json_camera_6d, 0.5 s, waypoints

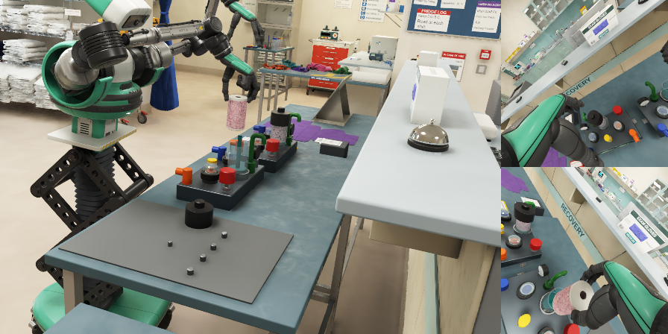R -37 -212 1432, -9 94 33, 98 2 20, 51, tips 15 12 125, 24 78 125, 6 78 125, -10 43 56, -22 42 51. L -25 -454 1701, -8 94 33, -97 -15 17, 96, tips 15 12 123, 21 -106 124, 4 -106 125, -13 -107 122, -28 -104 102. Base. Camera 575, 8 -94 -33
{"right": {"position": [-0.037, -0.212, 1.432], "rotation": [-0.179, -0.338, 0.924, 0.980, 0.024, 0.199], "gripper": 0.051, "thumb": [0.015, 0.012, 0.125], "index": [0.024, 0.078, 0.125], "middle": [0.006, 0.078, 0.125], "ring": [-0.010, 0.043, 0.056], "little": [-0.022, 0.042, 0.051]}, "left": {"position": [-0.025, -0.454, 1.701], "rotation": [-0.213, 0.308, -0.927, -0.974, -0.146, 0.175], "gripper": 0.096, "thumb": [0.015, 0.012, 0.123], "index": [0.021, -0.106, 0.124], "middle": [0.004, -0.106, 0.125], "ring": [-0.013, -0.107, 0.122], "little": [-0.028, -0.104, 0.102]}, "base": [0.000, 0.000, 0.000]}

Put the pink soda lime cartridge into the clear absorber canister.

{"right": {"position": [-0.024, -0.197, 1.449], "rotation": [-0.179, -0.320, 0.930, 0.981, 0.014, 0.194], "gripper": 0.037, "thumb": [0.015, 0.024, 0.123], "index": [0.023, 0.072, 0.125], "middle": [0.006, 0.073, 0.124], "ring": [-0.010, 0.043, 0.056], "little": [-0.022, 0.042, 0.051]}, "left": {"position": [-0.025, -0.454, 1.700], "rotation": [-0.213, 0.307, -0.928, -0.974, -0.146, 0.175], "gripper": 0.096, "thumb": [0.015, 0.012, 0.123], "index": [0.021, -0.106, 0.124], "middle": [0.004, -0.106, 0.125], "ring": [-0.013, -0.107, 0.122], "little": [-0.028, -0.104, 0.102]}, "base": [0.000, 0.000, 0.000]}
